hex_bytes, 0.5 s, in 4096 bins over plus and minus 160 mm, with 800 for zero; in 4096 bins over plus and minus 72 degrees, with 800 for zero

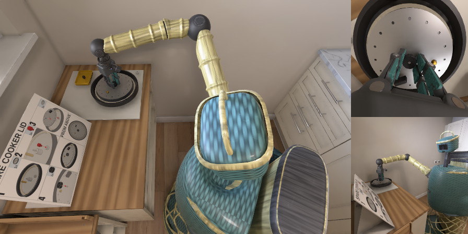R -353 776 748, 1 100 0, -60 0 -80, 30. Base. Camera 1672, 1 84 55, 100 -1 0

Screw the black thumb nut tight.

8008008007F97F6DBEFFD800800800
